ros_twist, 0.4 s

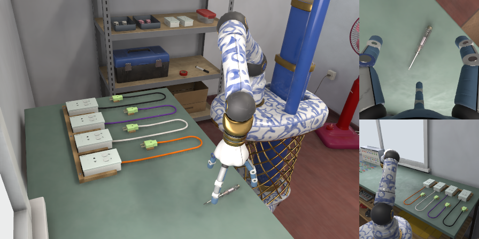R 417 430 59, 0 0 -100, -11 99 0, 142, tips 0 -81 147, 69 40 147, -69 40 147. Base. Camera 831 964 686, -36 -76 -54, -92 40 5

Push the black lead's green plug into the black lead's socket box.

twist: {linear: {x: 0.014, y: -0.053, z: 0.014}, angular: {x: 0.00, y: 0.00, z: 0.00}}
gripper: {position: 0.131}
thumb: {thumb_x: 0.000, thumb_y: 0.028, thumb_z: 0.001}
index: {index_x: -0.019, index_y: -0.010, index_z: 0.000}
middle: {middle_x: 0.021, middle_y: -0.013, middle_z: 0.000}
cmd_vel: {linear: {x: 0.000, y: 0.000}, angular: {z: 0.000}}
